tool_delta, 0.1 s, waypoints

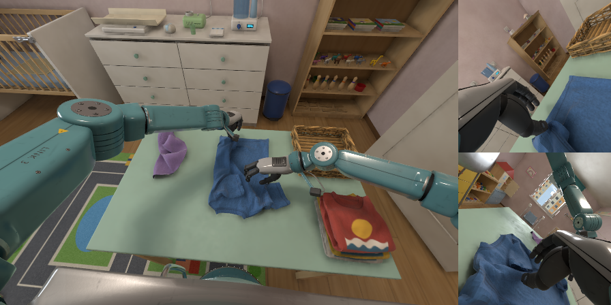R 90 523 290, -34 94 6, -93 -35 15, 34, tips 15 22 124, 21 71 126, 4 71 126. L 24 521 513, 9 98 16, -47 18 -86, 34, tips 15 -22 125, 21 -71 126, 4 -71 125. Base. Camera 1378, 0 79 61, 100 0 0

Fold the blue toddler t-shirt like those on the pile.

R499498495500500500501t500499500i500500500m500500500 L498501497500500500501t500500500i499499500m500499500 B500500500
